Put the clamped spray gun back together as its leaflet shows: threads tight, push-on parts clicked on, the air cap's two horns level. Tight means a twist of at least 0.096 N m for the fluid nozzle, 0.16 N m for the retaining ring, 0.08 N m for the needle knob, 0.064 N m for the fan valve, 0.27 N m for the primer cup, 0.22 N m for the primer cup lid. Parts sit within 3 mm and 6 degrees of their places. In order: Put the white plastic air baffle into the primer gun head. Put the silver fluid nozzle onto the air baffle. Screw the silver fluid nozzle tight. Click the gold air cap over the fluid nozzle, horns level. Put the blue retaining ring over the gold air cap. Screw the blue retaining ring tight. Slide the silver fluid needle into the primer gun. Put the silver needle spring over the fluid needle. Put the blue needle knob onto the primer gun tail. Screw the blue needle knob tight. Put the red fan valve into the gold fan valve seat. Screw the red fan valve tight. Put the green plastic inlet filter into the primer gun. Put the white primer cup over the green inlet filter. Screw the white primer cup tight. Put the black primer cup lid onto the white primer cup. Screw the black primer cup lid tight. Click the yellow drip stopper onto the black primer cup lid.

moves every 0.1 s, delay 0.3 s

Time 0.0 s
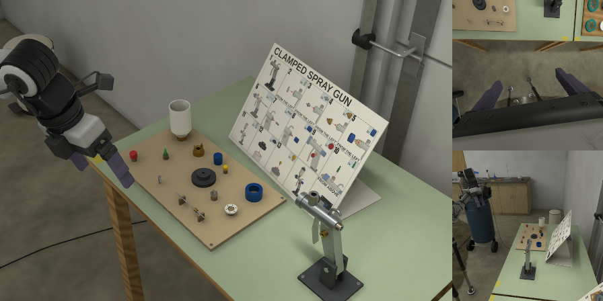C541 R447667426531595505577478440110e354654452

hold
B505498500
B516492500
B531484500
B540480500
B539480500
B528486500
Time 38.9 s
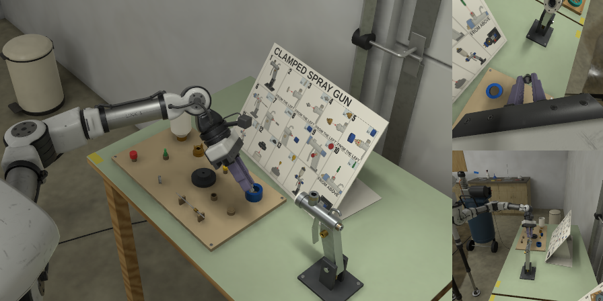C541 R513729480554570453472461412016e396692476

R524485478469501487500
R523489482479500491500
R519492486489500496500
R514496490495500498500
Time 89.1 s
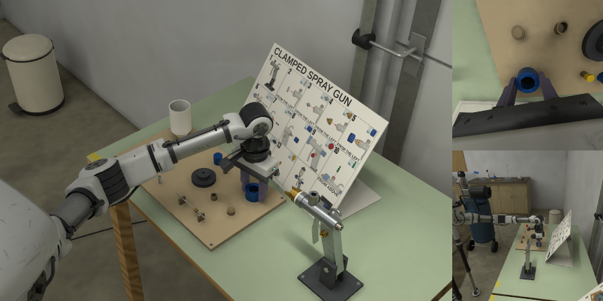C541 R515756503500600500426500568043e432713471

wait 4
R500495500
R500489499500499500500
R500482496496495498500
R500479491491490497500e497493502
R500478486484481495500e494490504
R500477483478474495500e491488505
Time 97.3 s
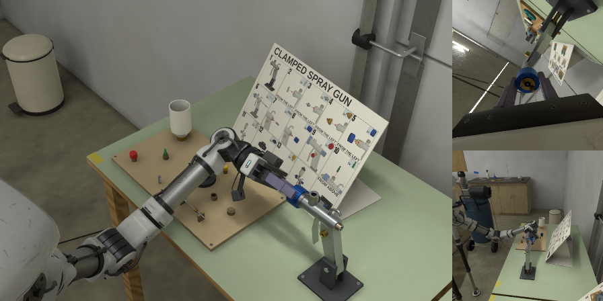C541 R537716460564500423559564549043e434748451

R501500498541499454500
R501500498541499454500
R501500498540499454500
R501500498540499454500e503503496
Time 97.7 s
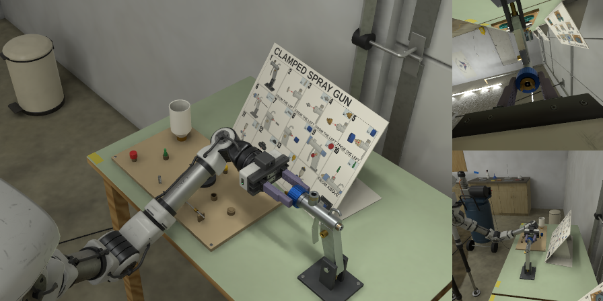C541 R537716460564500423576487563043e436748449

R501500498540499453514
R501500498540499453500
R501500498537500456500
R501500498524500471500
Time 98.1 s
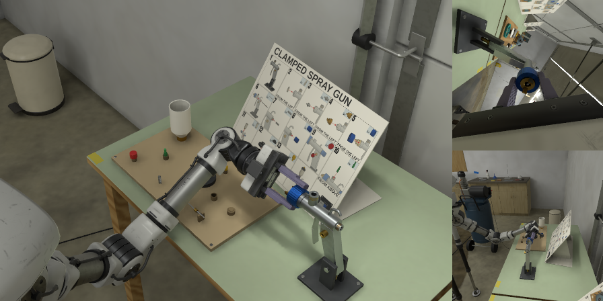C541 R537716460564500423544418536043e438749448

R500500501507499491500
R499500501486499516500e495500502
R499500501470500534500
R499500501462500544500
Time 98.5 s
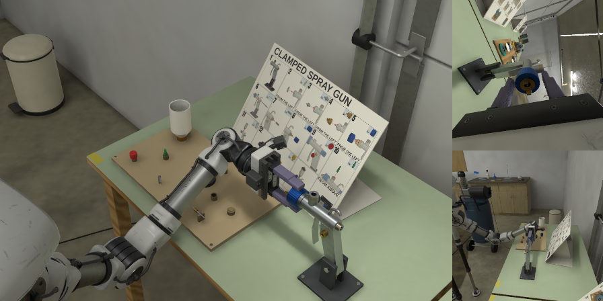C541 R537716459564500423497400497057e440750446

R500500500460501546500
R500500500460500547500e495497505
R500500500460500547500
R499500501460500546500
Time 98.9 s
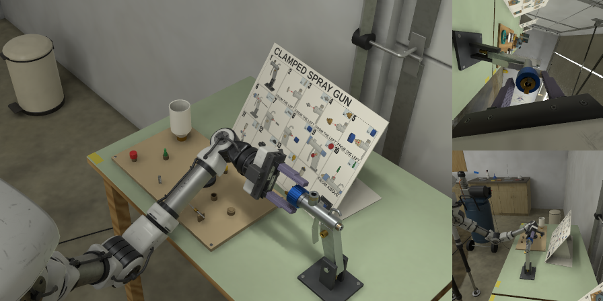C541 R537716460565500424541415534057e438750447

R500500500459500546500
R500500501459500546500e494497506
R500500500460501546500
R500500500460501546500
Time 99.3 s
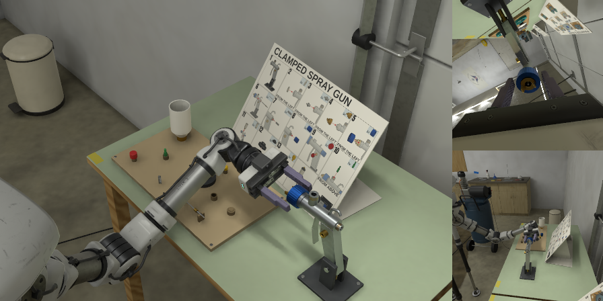C541 R537716460564500424575484564057e436749448

R500500500460500547500
R500500500460500547500
R500500500460500546500e493497506
R500500500459500546500
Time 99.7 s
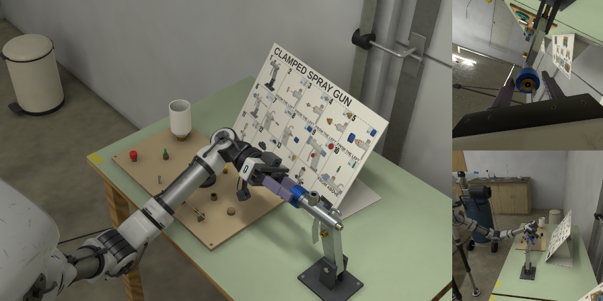C541 R537716460564500423559563550057e434748450

R500500501459500546500
R500500500460501546500
R500500500460501546500e493494507
R500499500460500546500
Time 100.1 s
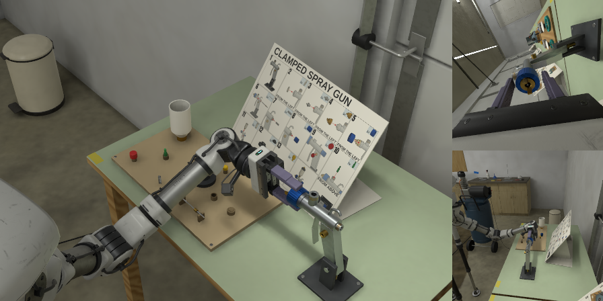C541 R537716460565500424503600502057e432747452

R500500501460500547500
R500500500460500547500e493494507
R500500500459500546500
R499500500459500546500
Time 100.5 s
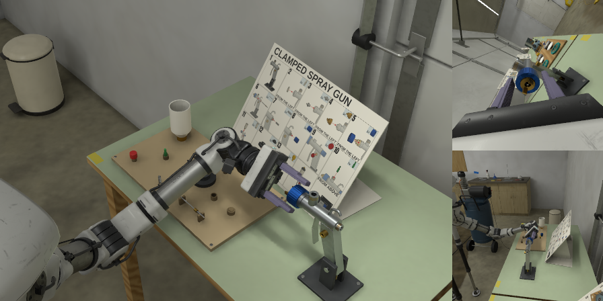C541 R537716460564500424445569454057e430745454

R500500500459500546460e492492508
R500500501460500546460
R500500500463500543460
R500500500475500529500
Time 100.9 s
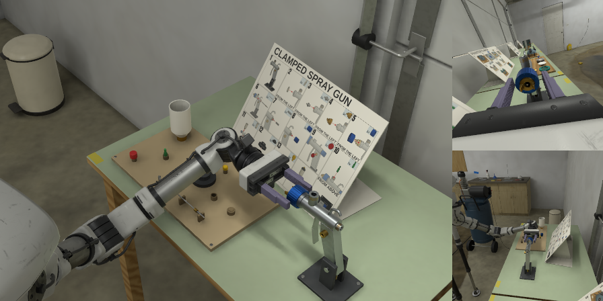C541 R537716460564500423424491436057e427743457

R500500500489500512460
R500500500498500502490
R500500500500500500490
R500500499500500500490
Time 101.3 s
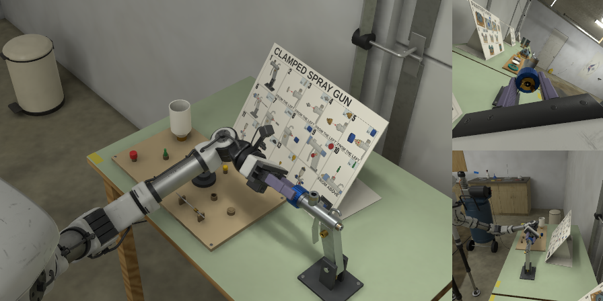C541 R537716460564500423443433452043e424740460

hold
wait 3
R500500499516500482500
R500500499531500465500e506505496
R500500499540500454500
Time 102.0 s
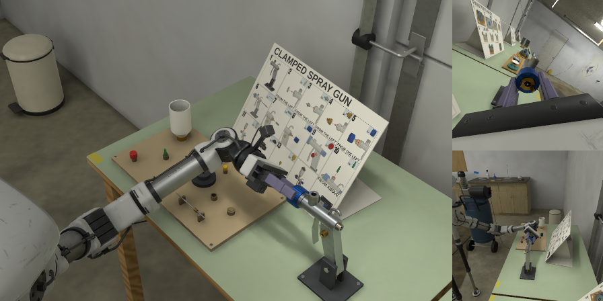C541 R537716460565500424444432453043e424740460

R500500499541500454500
R500500499541500454500
R500500499541500454500e507506494
R500500499540500454500
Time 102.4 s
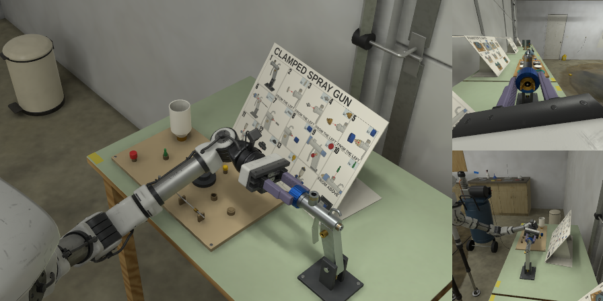C541 R537716460564499423424487436043e426742458

R500500499540500454500
R500500499541500453500e506504494
R500500499541500453500
R500500499540500454500
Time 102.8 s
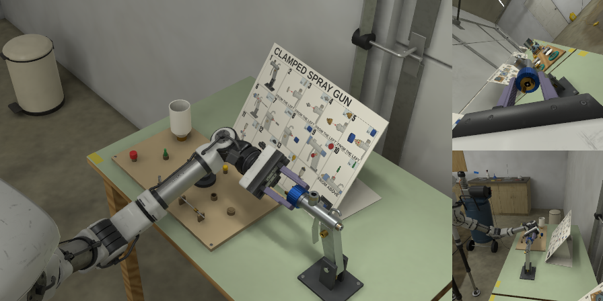C541 R537716460564500423442565451043e429744455

R500500499540499454500
R500500499540499453500e504504495
R500500499541500453500
R500500499541500454500
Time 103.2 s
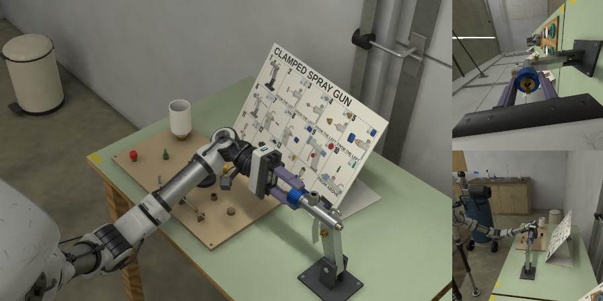C541 R537716460564500423499600499043e432746453

R500500499540500454500
R500500499540500454500
R500500499540499454500e503503497
R500500499541499453500
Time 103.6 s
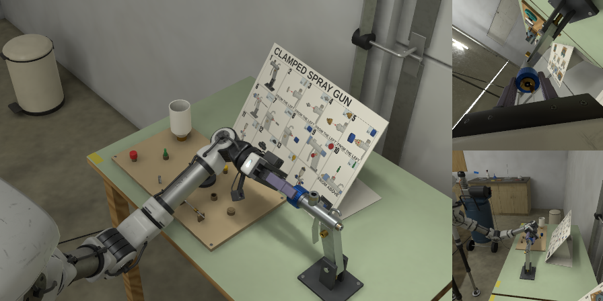C541 R537716460564500423557567548043e434747451

R500500499541499453500
R500500499540499453500
R500500499540499454500
R500500499540499453500e502503496
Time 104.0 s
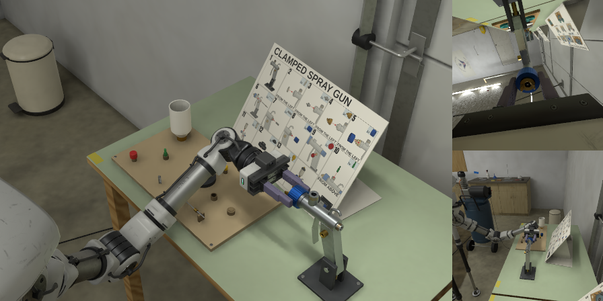C541 R537716460564500423576488563043e436748449

R500500499540499453514
R500500499540499453500
R500500499537499456500
R500500499524500471500
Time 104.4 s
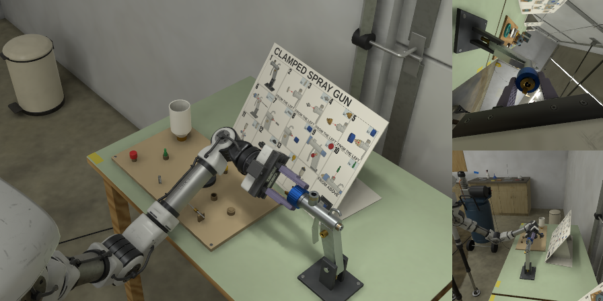C541 R537716460564500423544418536043e438749447

R500500499508500490500
R500500500486500515500
R500500500470500534500e494499504
R500500500461500545500
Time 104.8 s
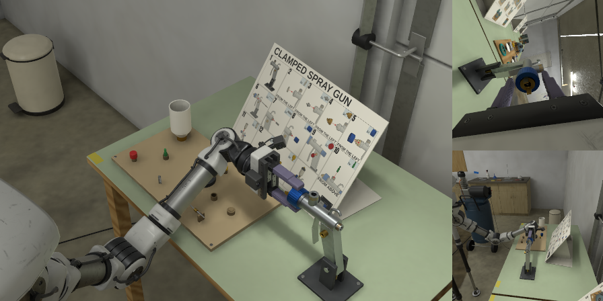C541 R537716459564500423497400497057e440750446

R500500501460500547500
R500500500460500546500
R500500500460500546500
R500500500460500546500e494497505
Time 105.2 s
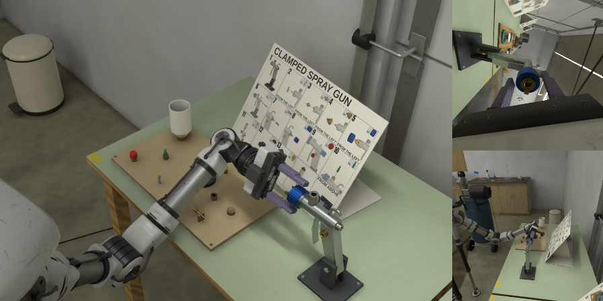C541 R537716459564500423541416535057e438750447

R500499501460500547500
R500500501460500547500
R500500500459501546500
R500500500459500546500
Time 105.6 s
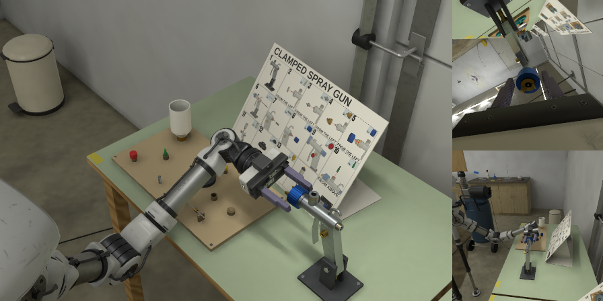C541 R537716459565500424575484564057e437749448

R500500500460500546500e493497506
R500500500460500546500
R500500500460501546500
R500500500460501547500
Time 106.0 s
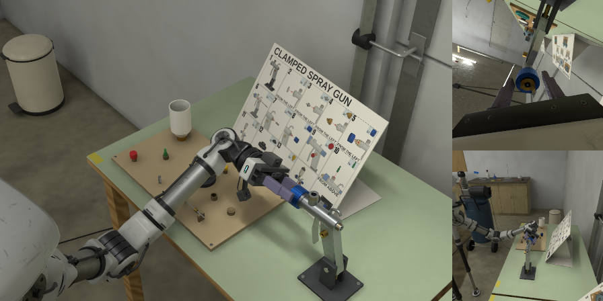C541 R537716460565500424559564550057e435748449

R500500500460500547500e493496506
R500500500459500546500
R499500500459500546500
R500500500460500546500e493495507
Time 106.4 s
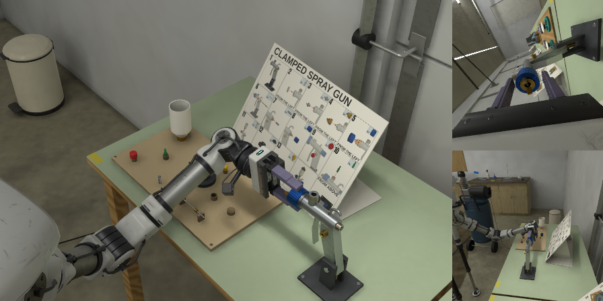C541 R537716459564500423503600503057e433747452

R500500500460500546500
R500499501460500546500
R500500500459500546500e493493507
R500500501460500546500
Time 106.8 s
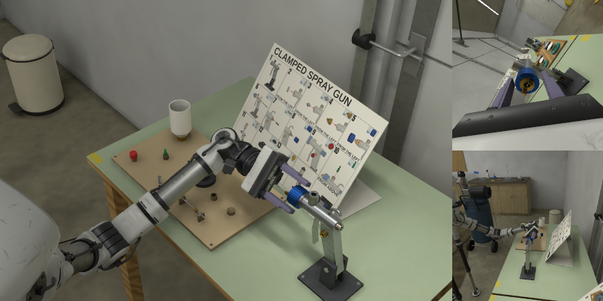C541 R537716459564500423445569454057e430745454

R500500500460500546460
R500500500460500547460
R500500500462500544460e492492508
R499500501475500529500
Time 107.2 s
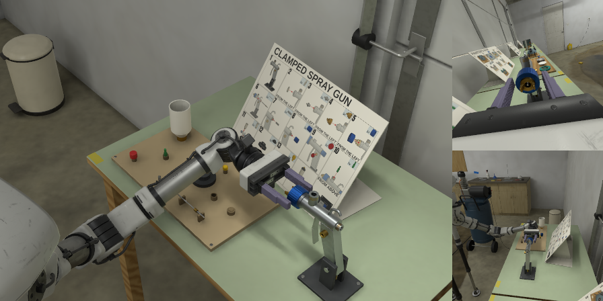C541 R537716460565500424424492436057e427743457

R499500500489500512460
R499500500498500502490
R499500500500500499490
R499500500500500499490
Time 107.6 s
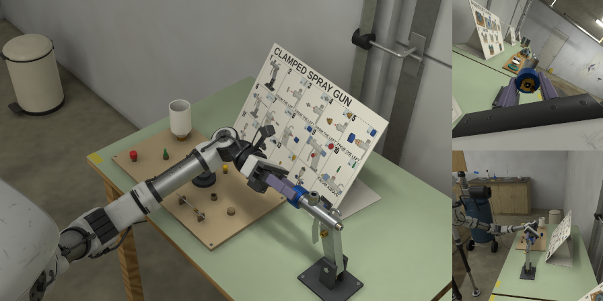C541 R537716459564500423444433452043e425740460

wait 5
R499500500516500482500
R499500500531500464500
R500500500540500454500e508508493
R500500500541500453500
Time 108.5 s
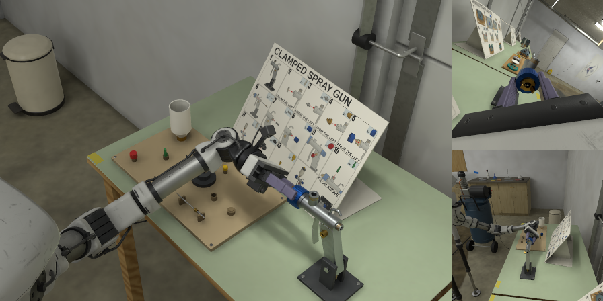C541 R537716459565500424443433452043e424740460

R500500500541500453500
R500500500541500454500
R500500500540500454500e506504495
R500500500540500454500
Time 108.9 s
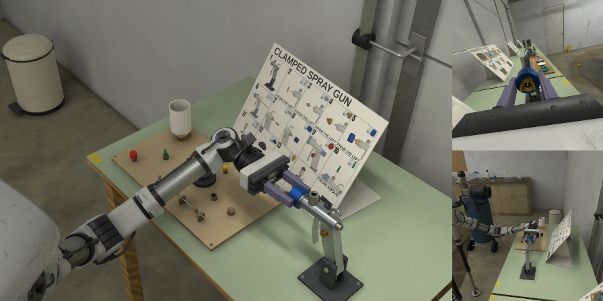C541 R537716459564500424424509436043e427743457

R500500500541500454500
R500500500541500453500
R500500500541500454500e505503495
R500500500540500454500
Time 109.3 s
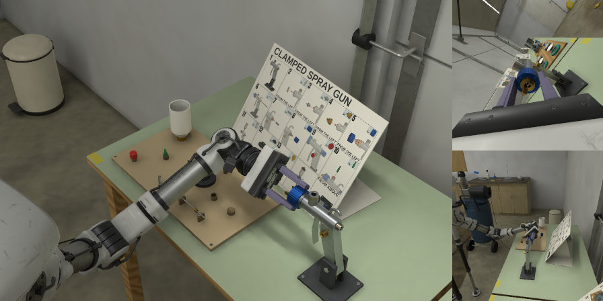C541 R537716459564500423454580461043e430745454

R500500500540500454500
R500500500541499453500
R501500500541499453500e504503496
R500500500540499454500
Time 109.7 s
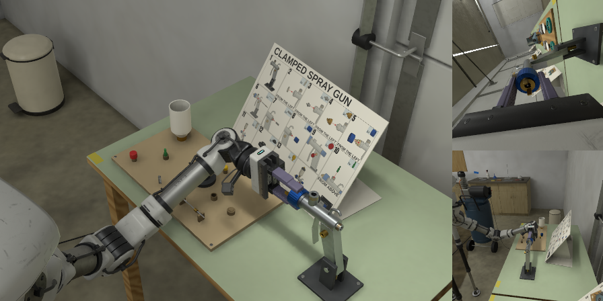C541 R537716459564500423516598513043e433747452

R500500500540499454500
R500499500540499454500
R500499500540499453500e503502497
R500499499540499453500
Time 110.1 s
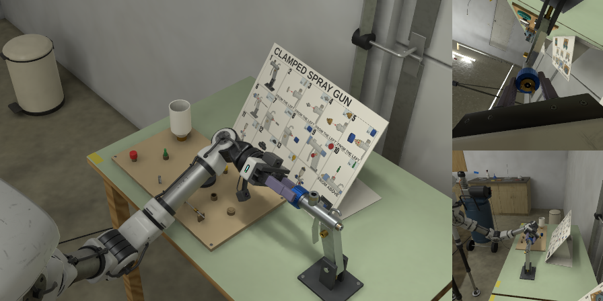C541 R537716459564500423567550555043e435748450

R500499499540499453500
R500499499540499453500
R500499499540499453500
R500499499540499453514e502503496
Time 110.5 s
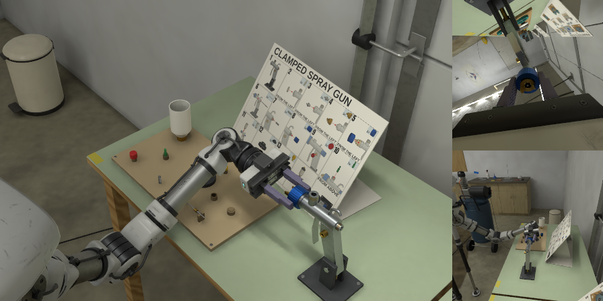C541 R537716459564500423573468560043e437748449

R500499499540499453500
R500500499537499456500
R500500499524500471500
R500501500508500490500
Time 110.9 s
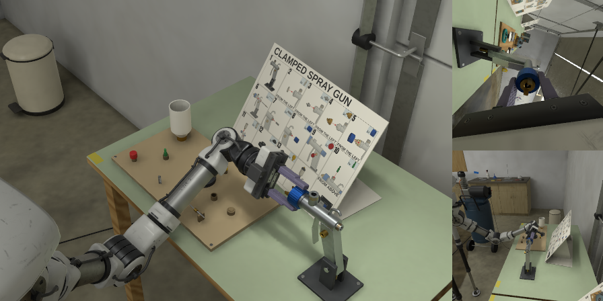C541 R537716459564501423530408524045e439749447

R500500500487500514500
R500500500472500532500e495499503
R500500500464500542500
R500500501463500544500
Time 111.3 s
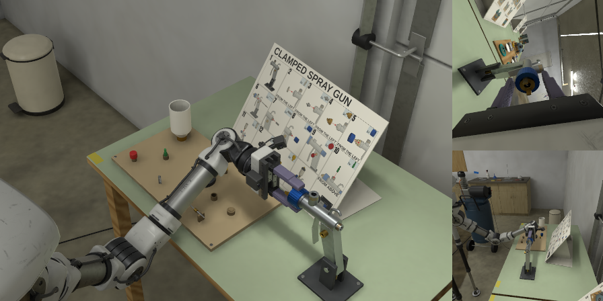C541 R537716459564500423499400499057e440750446

R500500500463500543500
R500500500462500543500
R500500500462500543500e494498505
R500500500462500544500
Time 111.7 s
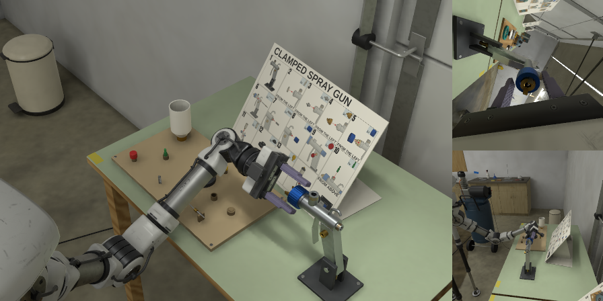C541 R537716459564500423551425542057e438749447

R500500501463500544500
R500500500462501543500
R500500500462501543500
R500500500462500543500e494497505
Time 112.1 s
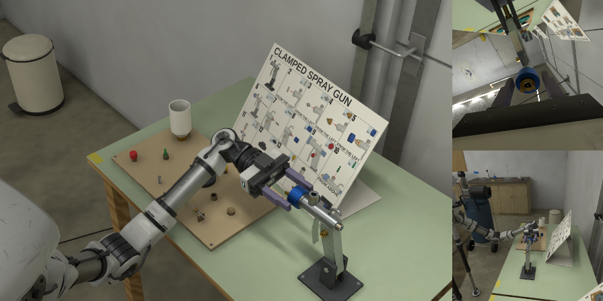C541 R537716459565500424576495565057e436749448

R500500500463500544500
R500500500463500543500
R500500500462500543500
R500500501462500543500
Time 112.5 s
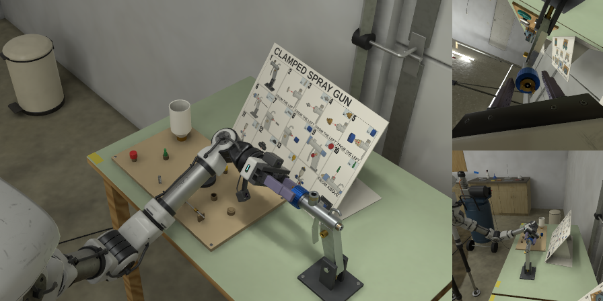C541 R537716459564500424557567548057e435748450

R500500500462500543500e493496507
R500499500462501543500
R500500500462501544500
R500500500463500543500
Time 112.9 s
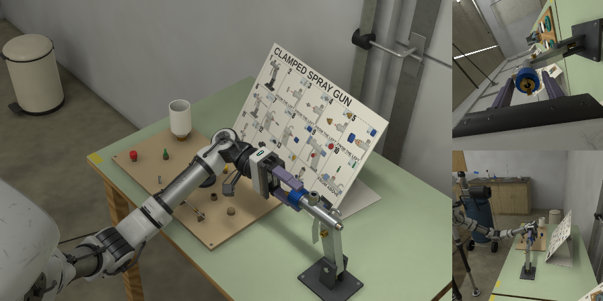C541 R537716459565500424503600503057e433747451

R500500500463500543500
R499500500462500543460e492495507
R500500500462500544460
R500500500465500541460
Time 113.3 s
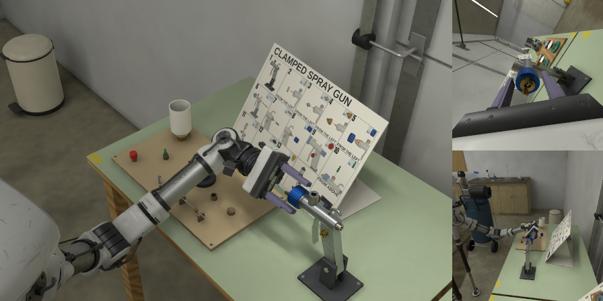C541 R537716459564500424448573456057e431745454

R500500500477500526460
R500500500490500511460
R500500500498500502490
R500500500500500500490
